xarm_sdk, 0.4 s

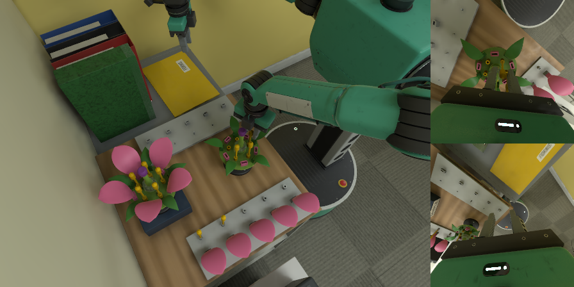R 517 -341 1087, -8 4 -100, -63 -77 2, 34. L 476 2 974, 0 1 -100, -42 91 1, 24. Base. Camera 799 349 1716, -24 -43 -87, -87 50 -1
right.set_servo_cartesian([517.3, -340.8, 1086.7, 179.1, 5.0, -39.3])
right.set_gripper_position(263)
left.set_servo_cartesian([475.8, 2.5, 974.0, 179.4, 0.4, -155.0])
left.set_gripper_position(186)
base.move(0.0, 0.0, 0.0)

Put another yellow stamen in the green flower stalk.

right.set_servo_cartesian([517.3, -340.7, 1086.7, 179.0, 5.0, -39.4])
left.set_servo_cartesian([477.0, 5.0, 1026.5, 179.4, 0.4, -155.0])
base.move(-0.1, 0.0, 0.0)
